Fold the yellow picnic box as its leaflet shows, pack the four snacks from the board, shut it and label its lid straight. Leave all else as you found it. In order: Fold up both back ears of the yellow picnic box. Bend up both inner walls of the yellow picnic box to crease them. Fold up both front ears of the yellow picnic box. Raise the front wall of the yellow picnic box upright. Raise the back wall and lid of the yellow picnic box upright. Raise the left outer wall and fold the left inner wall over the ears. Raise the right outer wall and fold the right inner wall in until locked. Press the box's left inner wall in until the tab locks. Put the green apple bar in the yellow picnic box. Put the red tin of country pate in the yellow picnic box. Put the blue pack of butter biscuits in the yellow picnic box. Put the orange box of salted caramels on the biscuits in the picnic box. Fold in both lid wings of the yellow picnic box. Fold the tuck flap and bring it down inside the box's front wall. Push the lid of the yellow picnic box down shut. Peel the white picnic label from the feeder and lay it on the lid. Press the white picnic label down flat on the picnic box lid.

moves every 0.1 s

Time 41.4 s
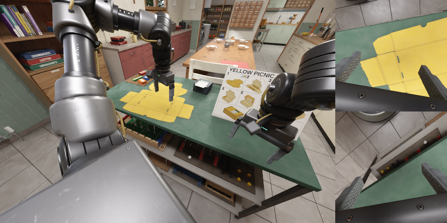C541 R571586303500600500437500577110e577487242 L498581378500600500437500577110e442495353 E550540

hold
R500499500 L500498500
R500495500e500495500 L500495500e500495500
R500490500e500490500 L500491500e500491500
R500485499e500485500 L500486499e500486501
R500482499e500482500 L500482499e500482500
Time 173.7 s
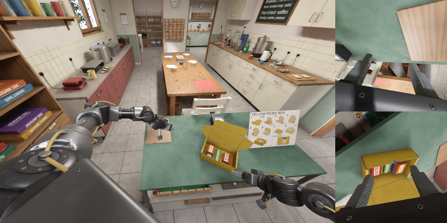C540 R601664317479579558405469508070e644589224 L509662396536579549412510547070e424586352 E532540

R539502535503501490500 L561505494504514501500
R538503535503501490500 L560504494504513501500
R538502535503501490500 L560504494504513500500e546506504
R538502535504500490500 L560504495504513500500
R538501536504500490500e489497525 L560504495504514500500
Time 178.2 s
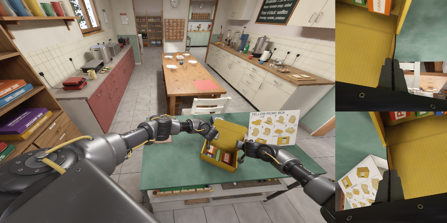C540 R627666360533574559413500549002e620593260 L581666386533574558413500550002e494597339 E532540

R495507489510500494500 L495506490511499494500
R493510486513500492500 L493509487514499492500
R493511486514500492500e505512485 L492510486514500492500e490507501
R493513487514501492500 L493512487514500492500
R494514488514500492500 L493513489514500492500
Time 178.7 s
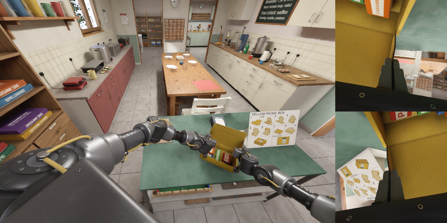C540 R624670355541553574413500549002e623599252 L577670381542554573413500549002e488601340 E532540

R494515488514500492500 L493514489514499492500
R495516489514500492500 L493515490515499492500
R495517490513501492500 L494516491514499492500
R496517491513501492500 L495517492514500492500
R496518492513501492500 L495518493514500492500
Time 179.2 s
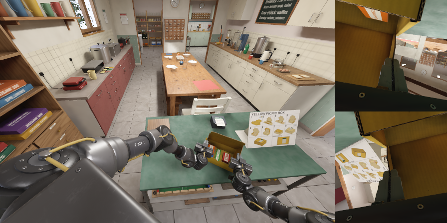C540 R621676350547524585412500548002e611612252 L575676376548524584413499550002e495609330 E532540

R496517493512501493516e452541492 L495517493512499493500e507539454
R496511495507501496500e467528492 L496512494506499495500
R498505497e489510496
Re501499500
R499501497
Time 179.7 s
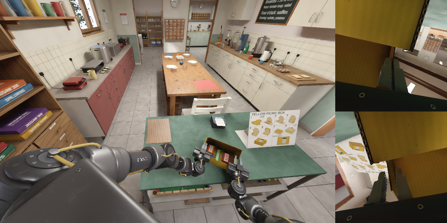C540 R620680348549510587413500549018e598624250 L573680374549509587413500549002e497620317 E532540

R492498481498499500500e518499486
R489494464497498499500e532499473
R500489465493494496500e545488473
R515485477490490493500e552476477
R524482487488488491500e554467479
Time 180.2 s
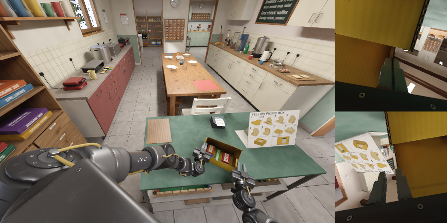C540 R620677335543516589410508542018e615619240 L573680374549509587413500549002e497620317 E532540

R523483490487487491540e550464480
R521482492486487491540e545463480
R518482494486486491540e539461482
R515481498486486491540
R512481502486487491536
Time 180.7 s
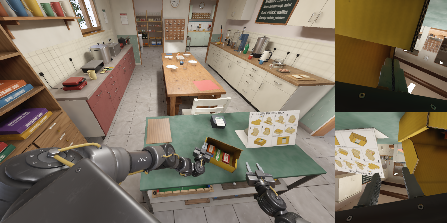C540 R629668331526531591406530517048e636601231 L573680374549509587413500549002e497620317 E532540

R508481506486487491500
R504480510486487492500e518464498
R501479513486487492500
R498478515486487492500
R497477516486487491500
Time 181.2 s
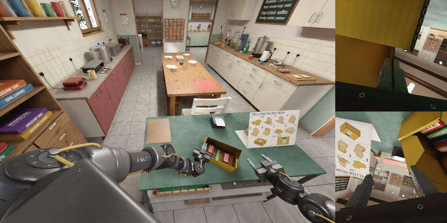C540 R631657336513549586411544487070e644582232 L573680374549509587413500549002e497620317 E532540

R497477517486488491500
R496478517486488491500
R495479517486488492500
R494480516486488492500
R492482517486488492500e486465532
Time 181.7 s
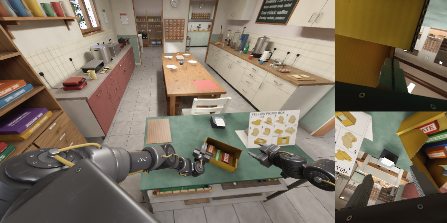C540 R629646344504567574424551459070e643564242 L573680374549509587413500549002e497620316 E532540

R486486518486488491500
R479490520486488491500
R470497521486488491500 L500503500498500501500
R462503523486487491500
R457507524486487491500
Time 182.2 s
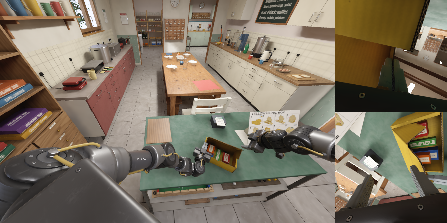C540 R617642353501582557444548432070e630552262 L573679374549509587413500549002e497619317 E532540

R455509523487489492500
R469506515492493495500
R487503506e486505510
hold
R503501499500500500500
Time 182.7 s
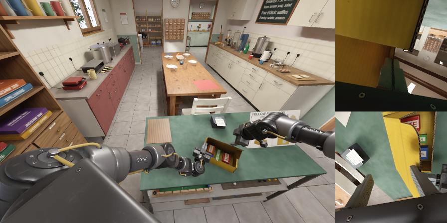C540 R605645360502589546455542421070e617554274 L574680374549509587413500549002e497619317 E532540

hold
hold
R487503506500500500490
R476507510
R469509512500501500500
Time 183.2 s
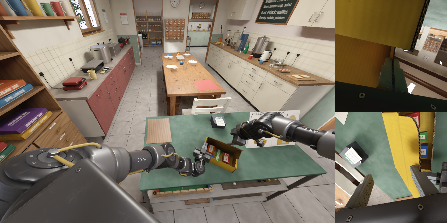C540 R601646362502589547456542421069e613555276 L573680374549509587413500549002e497619317 E532540

R471510510
R476515502
R485521494
R493526491
R496529493
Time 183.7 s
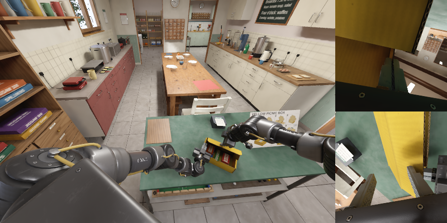C540 R592653362503589546455542421059e608560279 L573680374549508587413501549002e497620316 E532540

R498531497
R499529500e493519501
R499520500
R499509499 L501501501498500502512
R499497497
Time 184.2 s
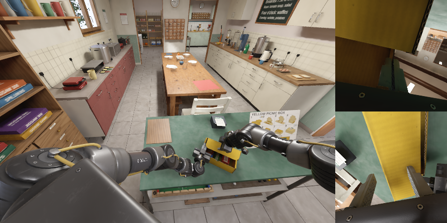C540 R591663361503589546455543421059e606567279 L573680374549509587413501549002e497620316 E532540

R499490496
R500491498
L498500497
L488498480500500500500e491501507
L477496467500501500500e483504510
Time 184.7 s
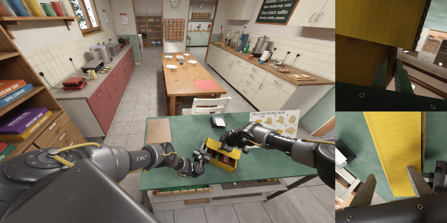C540 R590660360502589546455542421060e608565279 L572680371549510587413500549014e495619318 E532540

R501500500 L474499476498507502500e474501519
L477501497496514504500e466494530
L484502511496518505500e461490534
L491504514495519505500e462489531
L502508517495520505500e470491523
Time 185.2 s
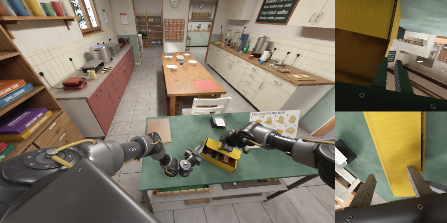C540 R590660360502589546455542421060e608565278 L562680367565520573426499567014e480616332 E532540

L511510520495520505500e479492515
L516512522495520505500e488496508
L516513521494518505500e496499502
L511514514496512504500e502505495
L505515505e504511489
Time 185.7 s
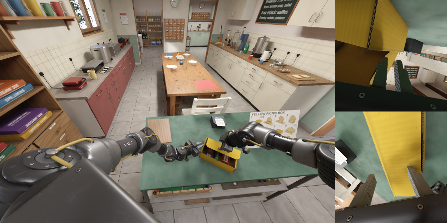C540 R590660360502589546455542421060e608565278 L569686377582530549449500586014e475615334 E532540

L502515499e505514486
L501512499e504512486
L500510500e504508490
L499510499
hold
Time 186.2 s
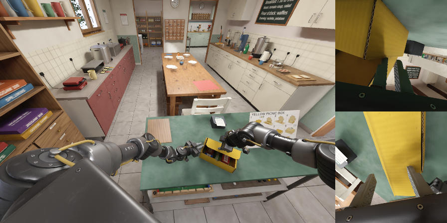C540 R590659360502588547455543422059e608565279 L570688378583528548449500586014e477620331 E532540

L500510499
hold
hold
R500512502500501500496
R499523502500501500492 L499509499
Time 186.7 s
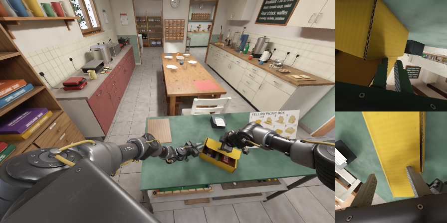C540 R590662360503589546454542422052e608566280 L570688378583528548449500586014e477620330 E532540

R498535501501501499500
R498540501503500498495
R499537502505500497500
R500528505507500497497
R500521505507500497500 L500509499
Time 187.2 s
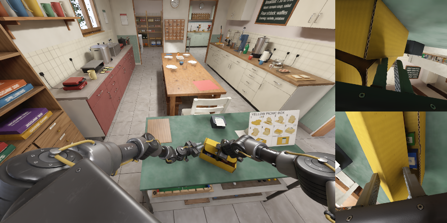C540 R590677360507585552456549425044e605578279 L570688378583528548449500586014e476620331 E532540

R500518502505500497500
R500515501
R499515500501500500504
R499514500
R499512499498500502500
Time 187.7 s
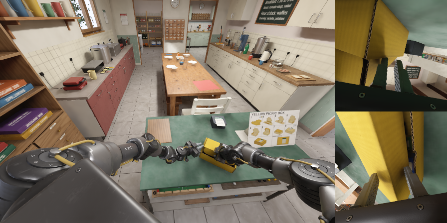C540 R589683359508583555457553427049e604584277 L570688378583528548449500586014e477620331 E532540

R496508494494500504500
R493505489491500505521
R491508486488500507500
R491511486488500507500
R493515490490500506500
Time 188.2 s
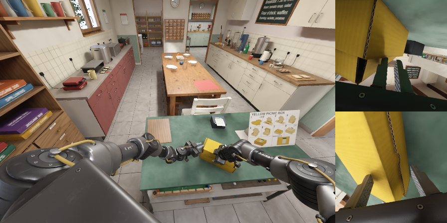C540 R585686353500591541453536420071e602584278 L570688378583528548449501586014e476620331 E532540

R496518494493500504500
R498520498
R499520499498500501500
R500514500
R501503500 L499505499
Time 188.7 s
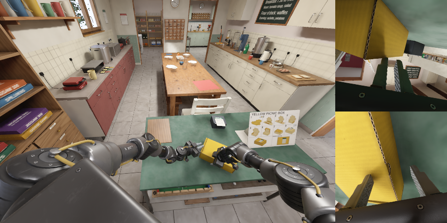C540 R585693352498593537452532418071e596590278 L570688378583528548449501586014e476620331 E532540

R501483501 L495487502
R501464502 L491464506
R501452501 L492445507e471453545
R499451500 L496442502e477454538
R499468499 L499461499
